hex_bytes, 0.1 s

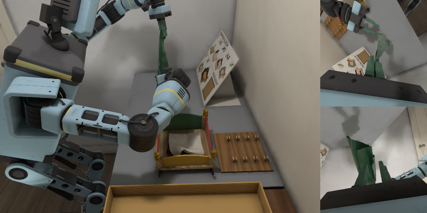R -35 563 1038, -38 38 85, -91 -1 -41, 30. L -9 385 1130, 15 97 -19, -60 24 76, 2. Base. Camera 1527, -4 58 81, 100 7 0

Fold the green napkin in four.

8047FD831800800800BB1800800800800800800FFF800800800
